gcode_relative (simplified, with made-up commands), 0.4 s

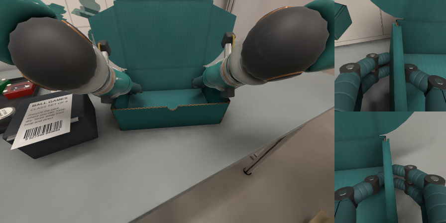R 516 -117 37, 73 3 -68, 4 -100 0, 3, tips 0 -12 143, 12 8 143, -12 9 144. L 499 123 25, 71 2 -71, 5 -100 2, 3, tips 0 14 143, 12 -6 145, -12 -6 145. Base. Head 0 44. Camera 189 0 247, 72 0 -70, 0 -100 0

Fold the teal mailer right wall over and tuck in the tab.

T1 G91 G1 X-0.1 Y-0.1 Z-8.8 A-3.1 B-0.9 C-0.3 S0.2
T1 M100 (thumb) 0.0 -11.4 7.0
T1 M100 (index) 0.0 8.2 4.8
T1 M100 (middle) 0.0 7.4 4.3
T2 G91 G1 X0.0 Y0.0 Z0.0 A0.0 B0.0 C0.0 S0.0
